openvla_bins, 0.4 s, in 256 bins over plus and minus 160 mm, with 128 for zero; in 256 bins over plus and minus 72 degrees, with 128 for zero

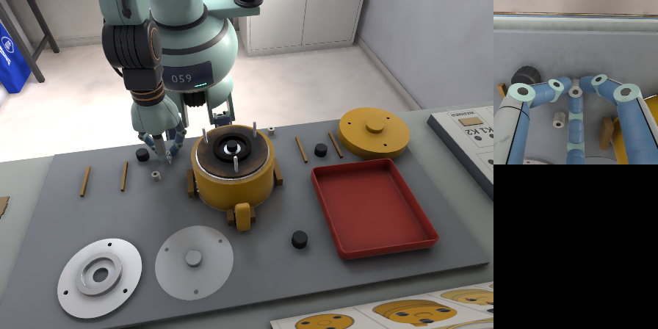R -176 -24 686, 3 68 74, 94 24 -25, 10, tips 0 -14 146, 12 6 146, -11 6 146. Base. Camera 518, -2 -67 -74

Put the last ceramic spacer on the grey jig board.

128 128 128 128 128 128 35 128 119 131 137 134 132 117 134 132 128 128 128
